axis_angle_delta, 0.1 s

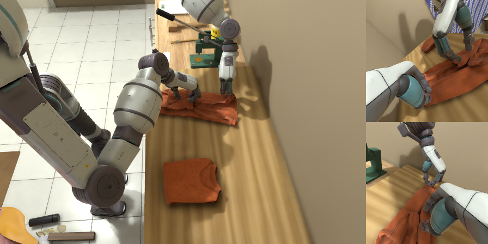R 500 55 65, -1 14 -99, 100 -5 -1, 28, tips 21 34 153, 30 82 155, 6 82 154. L 677 88 58, 7 -7 -100, 10 99 -6, 1, tips 22 -48 152, 30 -68 154, 6 -70 154. Base. Camera 438 -731 922, 4 60 -80, 100 -7 0

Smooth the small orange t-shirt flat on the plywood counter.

right position: 0.0 0.3 -1.3; rotation: -0.67 0.00 -0.74 3.0; thumb: 0.0 0.0 0.0; index: 0.0 0.0 0.0; middle: 0.0 0.0 0.0
left position: 0.0 -0.2 -0.8; rotation: 0.05 -0.42 0.91 2.2; gripper: 0.5; thumb: -0.1 0.3 0.1; index: 0.0 -0.3 0.1; middle: 0.0 -0.1 0.1
base: 0.0 0.0 0.0
